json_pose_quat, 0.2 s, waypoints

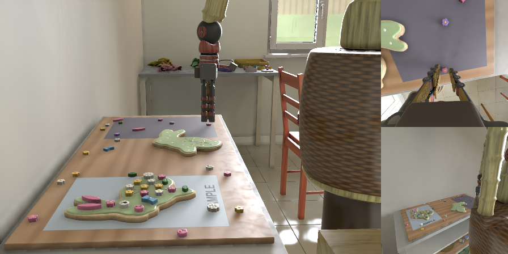R 516 -170 50, 1 0 -100, 22 -98 1, 26. Base. Camera 118 1092 353, 33 -91 -25, -94 -34 -1
{"arm": {"position": [0.516, -0.170, 0.050], "rotation": [0.002, 0.994, 0.110, 0.004], "gripper": 0.026}, "base": [0.000, 0.000, 0.000]}

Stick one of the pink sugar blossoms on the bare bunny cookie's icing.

{"arm": {"position": [0.516, -0.170, 0.045]}}
